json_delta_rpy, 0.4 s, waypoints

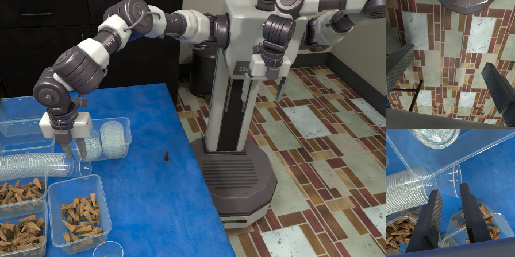R 503 -585 75, -2 7 -100, 7 100 6, 27. L 307 -38 137, 0 0 -100, 0 100 0, 104. Camera 1132 -381 723, -75 12 -65, 9 99 8

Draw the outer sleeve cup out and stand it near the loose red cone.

{"right": {"position": {"x": 0.0, "y": 9.9, "z": -0.5}, "rotation": {"roll": -4.3, "pitch": 5.5, "yaw": 16.1}, "grip": 0.19}, "left": {"position": {"x": 0.2, "y": -0.1, "z": -0.1}, "rotation": {"roll": -0.1, "pitch": 0.0, "yaw": 0.0}}}
